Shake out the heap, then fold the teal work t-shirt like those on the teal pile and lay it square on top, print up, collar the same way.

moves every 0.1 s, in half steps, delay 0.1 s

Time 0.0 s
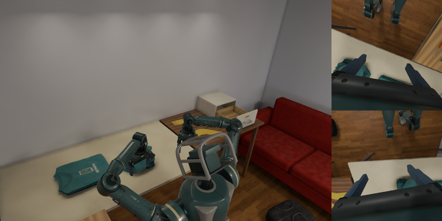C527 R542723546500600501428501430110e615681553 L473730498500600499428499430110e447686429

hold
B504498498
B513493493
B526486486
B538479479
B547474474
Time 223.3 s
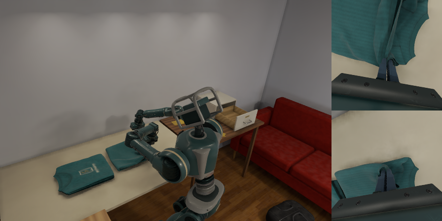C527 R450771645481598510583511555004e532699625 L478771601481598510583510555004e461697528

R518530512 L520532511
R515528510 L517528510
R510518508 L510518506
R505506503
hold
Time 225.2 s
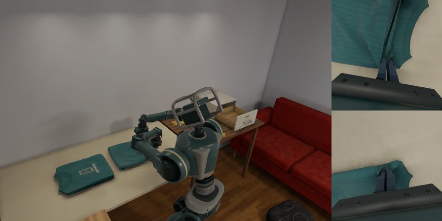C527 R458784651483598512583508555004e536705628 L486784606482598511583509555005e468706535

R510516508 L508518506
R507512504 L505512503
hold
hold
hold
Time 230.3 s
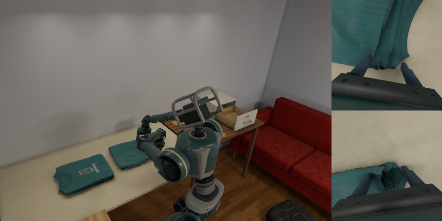C527 R462789653480598502583515554085e539709630 L491789608479598505583515554078e477711539

R507504504 L507502504
R507504504499500498479 L505502505500500500492
R508502506 L505502505
R505502505500500500478 L507504504500500500494
R507502504 L507504504
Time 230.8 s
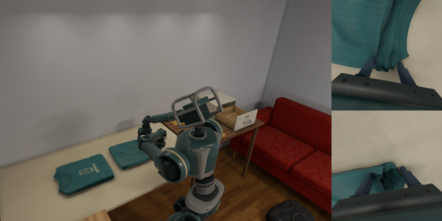C527 R464790654481598502583515554066e540709630 L492790610479598505583515554056e479712540

R507502504 L507504504
hold
R501502502
hold
hold
hold
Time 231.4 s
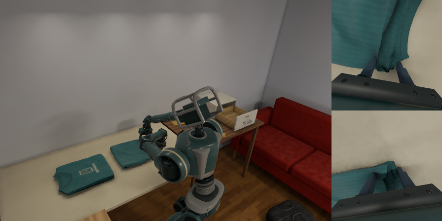C527 R465790655481598502583515554058e541709631 L493790610479598505582515554054e480712541

hold
hold
R501502502
hold
hold
R500502500
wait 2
R500504500 L502504501501500498500
R499506498499500498492 L501506502501500498494
R499506496 L498506501
R497506495500498500490 L496504499500500500490
R493504496499498502494 L495504495501500502500
R493504496499500502490 L495504495501500502495
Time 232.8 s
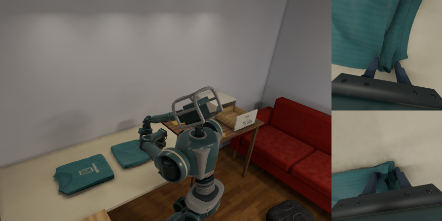C527 R464790655481598502582515555045e541709630 L493790610479598505582515555041e479712541

R493504496499500502500 L493504496501500502500
R495502497499500502494 L493504496499500502493
R495502495497500503500 L490504494499500502500
R495504497499500502490 L493506496499502502493
R493502496499500502490 L491504496
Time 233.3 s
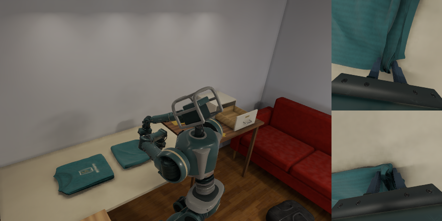C527 R463790653478598500582518554029e541710630 L491790609476597505582517554026e478711540

R493502496498500501494 L493504496501500502493
R493502496 L493504496
R493502496500500500490 L492504494500500500490
R493502496502500499490 L490504494500500500490
R493504496502500499494 L490506494500500500494
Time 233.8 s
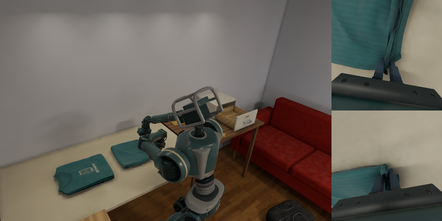C527 R461790652477597500582519554013e540710629 L490789608475597506582518554012e476710539

R493506498500500500494 L493506496498500501494
R497508497499500498495 L495506495498500499495
R499508498499500498495 L497508497498500499495
L498508499499500498495
L498508499
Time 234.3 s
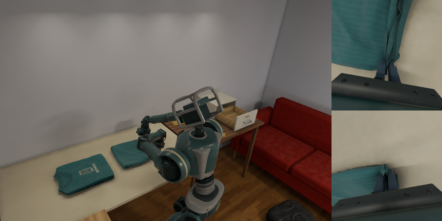C527 R460789652477597500582519554009e539710629 L489789608475597506582518554009e476710539

L498508499498500501500
hold
hold
hold
R500506500 L497504497
R502500499 L497496497
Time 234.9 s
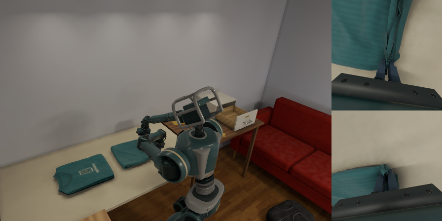C527 R460789652477597500582519554009e539710629 L489789608475597506582518554009e476710539

R501484498 L497482497499498498500
R501468498502500499500 L498468499
R499456496504500501500 L497458497
R499452496504500501500 L499454498502500499500
R502450499504500501500 L500450500
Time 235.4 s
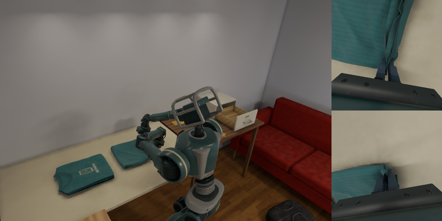C527 R460782651477597502582518554009e541704631 L488781607475597506582518554009e473705538

R502446499504502501500 L502448499502500499500
R502444501504502501500 L502446499502500499500
R502444501504500501500 L502444499504502501500
R502446501504500501500 L504446499
R504448499504502501500 L504450499502500501500
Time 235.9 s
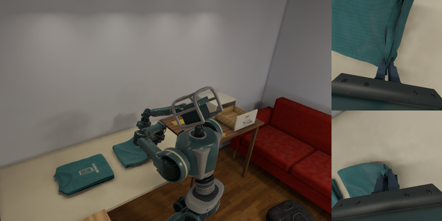C527 R460768651477597506582516555009e545695634 L489767607475596509582516554009e470697536

R502468499 L502468499
R500488500e499486498 L500488500500500500500
hold
hold
hold
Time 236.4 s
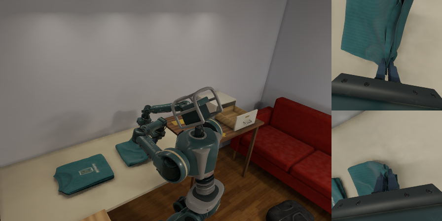C527 R460762651476597508583516554009e546692634 L489762607475596510582516555009e469695536

hold
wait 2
R509476504502502499500 L506476500502502499500
R518452506502504499500 L511452503502506499500
R521436509502504501500 L511438503502506499500
R520438507502506499500 L513440503502506499500
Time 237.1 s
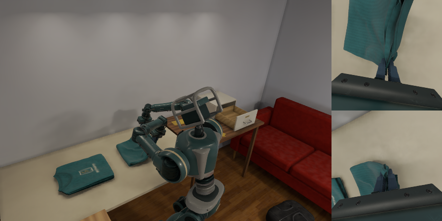C527 R463756652476597510584515553009e549687635 L490755608476596512584515553009e469690535

R521440509502506499500 L511440503502506499500
R520440507502506499500 L511440503502506499500
R520440507502506499500 L512440505502506499500
R520440507502506499500 L511440503502506499500
R520442507502504499500 L513442503502506499500
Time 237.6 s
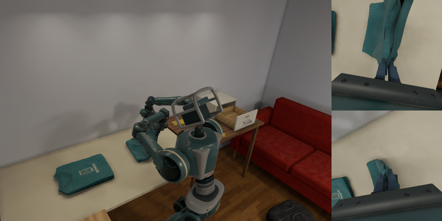C527 R468740654477596513586514549009e555679636 L493739609477596515586513549009e470683535

R521440509502506499500 L514442505502506499500
R525442510502508499500 L516444506502506499500
R532446512504508499500 L518446506502508499500
R537448513504510499500 L520446507504510499500
R535446513504510499500 L520446507504512499500
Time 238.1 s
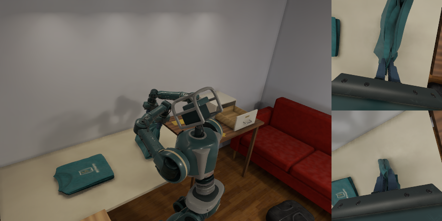C527 R475724657478596517589512544009e562673636 L497724610478596518589512544009e473676534

R535446513504510499500 L520446507504510499500
R535448513504510499500e526472495 L520448507504510499500
R537448513504510499500 L520448507504510499500
R537448513504510499500 L520448507504510501500
R544452517506512498500 L525452508504512501500
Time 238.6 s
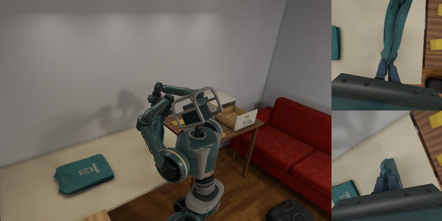C527 R484710661481596522593510536009e569667635 L503710612481595523593510536009e478669535

R551458519506514498500 L530456511504514499500
R553460521506514498500 L532460510506516498500
R553460521506514498500 L532460510506516498500
R553460521506516498500 L532460510506516498500
R551462519506514498500 L530462511506514498500
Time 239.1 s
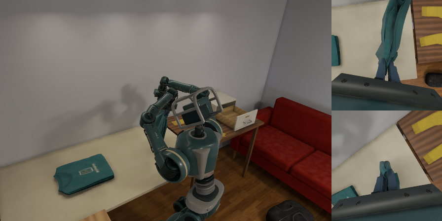C527 R498699666485594529597508525009e579664635 L510699615485594530597508524009e483665535

R532476512504508499500 L518476506504510499500
R512492505502504499500
R500500500 L500500500
hold
hold
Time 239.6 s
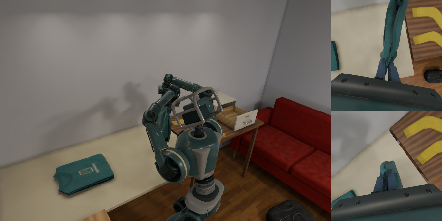C527 R503695668487594532598507520009e581663635 L514695616488594533598506519009e484664536

hold
hold
R500498500
hold
hold
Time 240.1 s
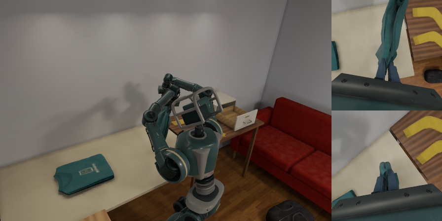C527 R503695668487594532598507520009e581663635 L514695616488594533598506519009e485664536

hold
hold
hold
hold
hold
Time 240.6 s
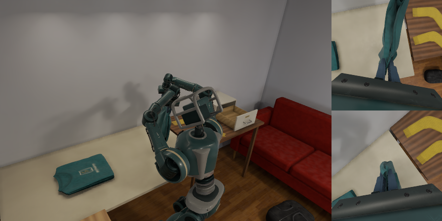C527 R503695668487594532598507520009e581663635 L514695616488594533598506519009e485664536

hold
hold
hold
B501501501
B503505504
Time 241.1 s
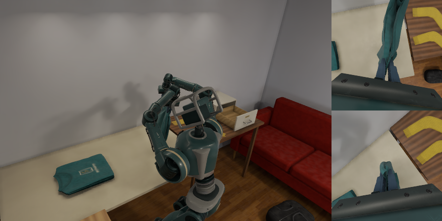C527 R503695668487594532598507520009e581663635 L514695616488594533598506519009e484664535

B505510508
B508515512
B510519515
B513523518
B514526521
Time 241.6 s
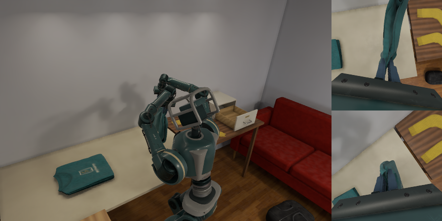C527 R490695662485594532597507524009e567663632 L503695611486594532597507523009e475664528

B516529524
B518533527
B519535529
B520537530
B520538531
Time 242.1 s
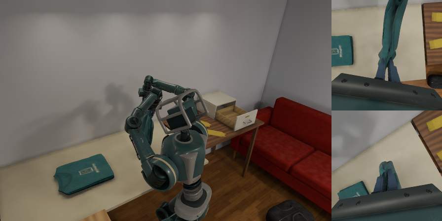C527 R459695646483594530594507533009e537663623 L476695596483594531595506532009e456664510

B521539531
B521540531
B521539531
B520538531
B519537530
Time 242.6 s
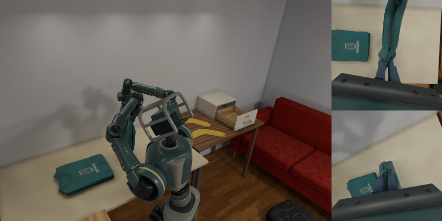C527 R423695623479594528590507543009e504663609 L446695575480594529590506542009e436664488

B518535528
B517532526
B516529524
B514525521
B512521517
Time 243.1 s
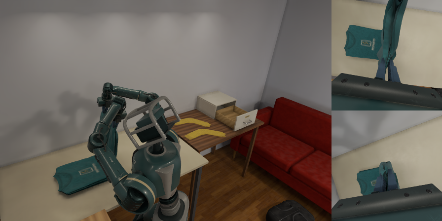C527 R396695600477594526585507552009e478663595 L423695555477594526586506551009e422664468

B509517514
B507513511
B505509507
L500498500500498500500
L501500502
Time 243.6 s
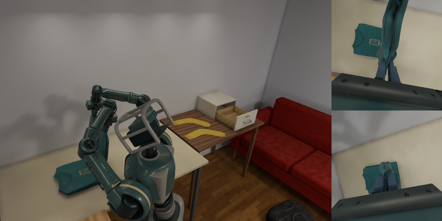C527 R384695589476594525583507555009e469663589 L414695545476594526584506554009e417664460

hold
hold
hold
hold
hold
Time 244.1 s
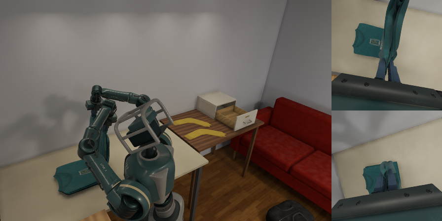C527 R385695590476594525583507555009e470663589 L414695546476594525583506555009e418664460

hold
hold
hold
hold
hold
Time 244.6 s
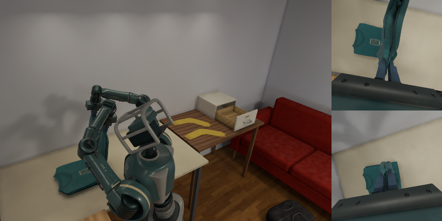C527 R385695590476594525583507555009e470663589 L414695546476594525583506555009e418664460

hold
hold
hold
hold
hold
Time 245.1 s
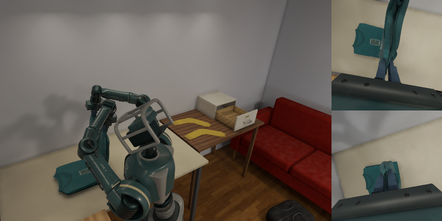C527 R385695590476594525583507555009e470663589 L414695546476594525583506555009e418664460

hold
hold
hold
hold
R510506506502500493500 L510504506502500493500
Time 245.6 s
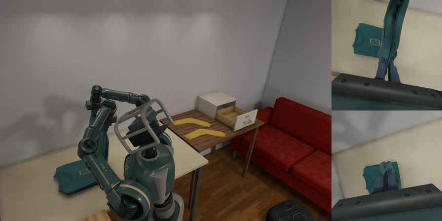C527 R385695590476594525583507555009e470663589 L414695546476594525583506555009e418664460

R520510511505500486500 L517510510505500486500
R522514513506500484500 L522514513506500484500
R524514512506502482500 L522512513506502482500
R524512512506502482500 L522510513506502482500
R522512513506502484500 L522512511506500484500
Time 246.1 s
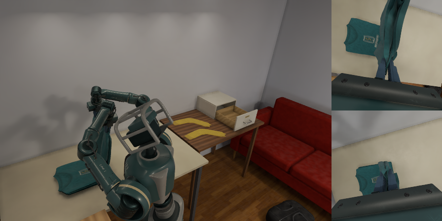C527 R390698593488595529584494554009e469663588 L419698548488595529584494554009e416668461

R522514513506500484500 L522512511506500484500
R524514512506500482500 L522512511504502482500
R524512512506502482500 L520512513506502482500
R522510513506502484500 L520510513506500484500
R513506509503500489500 L512506507504500491500
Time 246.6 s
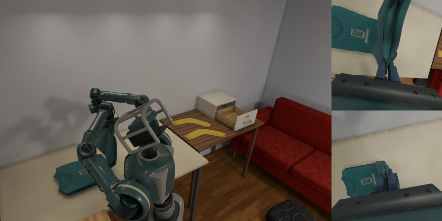C527 R396701596503594534582479553008e468663588 L424701552503594534582479553009e415673462

R505502503 L505502503501500496500
hold
hold
hold
hold
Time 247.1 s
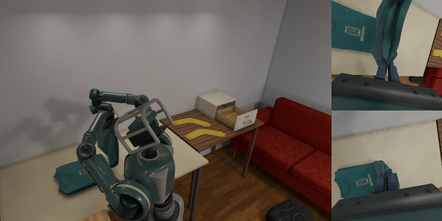C527 R397701597506594534582476553008e467663588 L425701552506594534582476553009e415673463

hold
hold
hold
hold
hold
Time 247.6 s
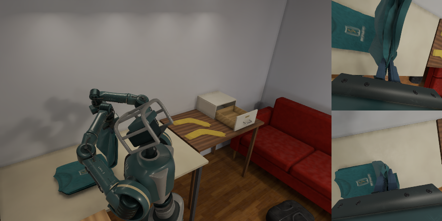C527 R397701597506594534582476553008e467663588 L425701552506594534582476553009e415673463

hold
hold
hold
R508504500502500499500 L508504498502500499500
R516510500504500499500 L518510497
R521512501 L520512499504500499500
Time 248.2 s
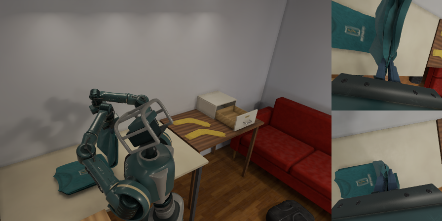C527 R398702597506593535582475552008e469664589 L426702552506594535582475552009e414674462

R519512501504500499500 L518512499
R511514501 L512514499
R504516501 L506516500
R500516500499500498500 L501516502
R500516500 L500516500
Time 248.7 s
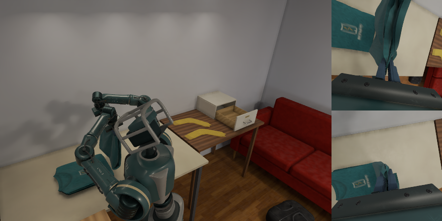C527 R401706597506593537582474552008e471666591 L430706552506593536582475552009e413676461

R500518500 L500516500
R501516502 L500516500
R500510500
hold
hold
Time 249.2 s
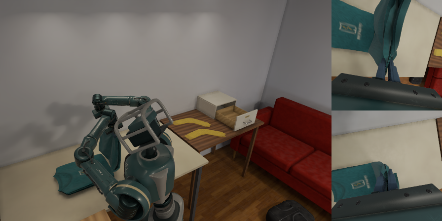C527 R401710597506593537582474552008e471667591 L430710552506593536582475552009e412677461

hold
L500500500
hold
hold
hold
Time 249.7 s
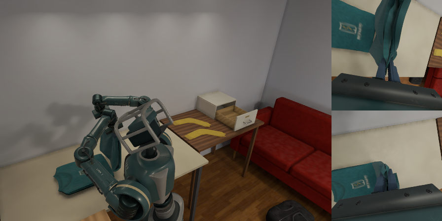C527 R401710597506593537581474552008e471667591 L430710552506593536582475552009e412677461

hold
hold
hold
hold
R502500501 L502500501
R510502506503500495500 L510502506505500495500
